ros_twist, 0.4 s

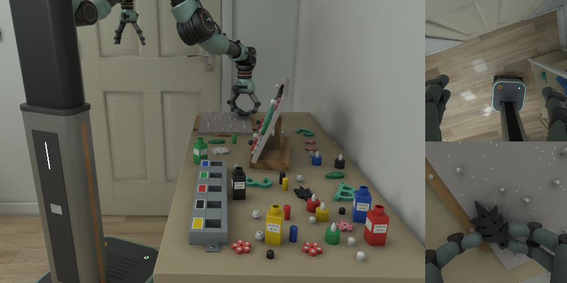R 437 -443 25, 0 -1 -100, 12 99 -1, 31, tips 0 -26 130, 12 22 130, -12 22 130. L 579 187 287, 0 0 -100, 0 -100 0, 126, tips 0 75 145, 12 -74 147, -12 -74 147. Base. Camera -954 -895 420, 87 37 -33, 39 -92 0

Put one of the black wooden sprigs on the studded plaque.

right_twist: {linear: {x: 0.000, y: 0.001, z: -0.014}, angular: {x: -0.04, y: -0.02, z: 0.01}}
right_gripper: {position: 0.016}
right_thumb: {thumb_x: 0.000, thumb_y: 0.000, thumb_z: 0.000}
right_index: {index_x: 0.000, index_y: 0.000, index_z: 0.000}
right_middle: {middle_x: 0.000, middle_y: 0.000, middle_z: 0.000}
left_twist: {linear: {x: 0.000, y: 0.001, z: 0.000}, angular: {x: 0.00, y: 0.00, z: 0.00}}
left_gripper: {position: 0.126}
left_thumb: {thumb_x: 0.000, thumb_y: 0.000, thumb_z: 0.000}
left_index: {index_x: 0.000, index_y: 0.000, index_z: 0.000}
left_middle: {middle_x: 0.000, middle_y: 0.000, middle_z: 0.000}
cmd_vel: {linear: {x: 0.000, y: 0.000}, angular: {z: 0.000}}
